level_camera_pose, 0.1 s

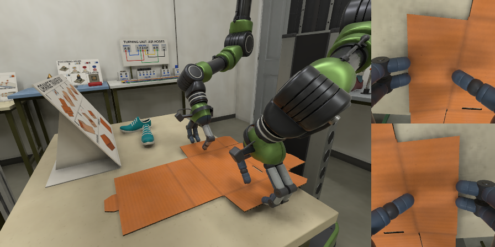R 37 292 579, -2 100 -2, -42 1 91, 50, tips 0 -32 129, 12 35 132, -12 35 133. L 146 290 340, -3 100 -1, -42 -1 91, 49, tips 0 31 129, 12 -35 132, -12 -35 132. Base. Camera 1086, -2 34 94, 100 5 0
R509573395498600498458501591050t500500500i500500500m500500500 L536573335497600499458499591049t500500500i500500500m500500500 B500500500

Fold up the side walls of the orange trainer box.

R510569392495600502458496591034i500487495m500487495 L536570337498600495459504591034t500501500i500513495m500513496
